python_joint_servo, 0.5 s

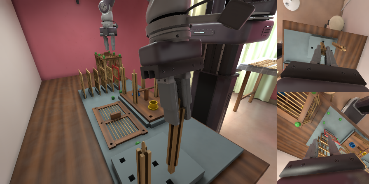R joints 36 24 29 96 0 31 -81, 370 -410 1047, 0 0 -100, -71 70 0, 34. L joints 7 47 13 89 -29 32 -73, 498 304 1001, 0 26 -96, 100 0 0, 17. Torso joints 849. Base. Camera 650 434 1137, -45 -79 -43, -86 51 -3
right.servo_j([0.625, 0.414, 0.509, 1.683, 0.006, 0.533, -1.422])
right.gripper.move(0.034)
left.servo_j([0.129, 0.817, 0.222, 1.560, -0.508, 0.566, -1.266])
left.gripper.move(0.017)
torso.move(0.849)
base.move(0.000, 0.000, 0.000)

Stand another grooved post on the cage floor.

left.servo_j([-0.105, 0.641, 0.343, 1.773, -0.617, 0.564, -0.920])
left.gripper.move(0.000)
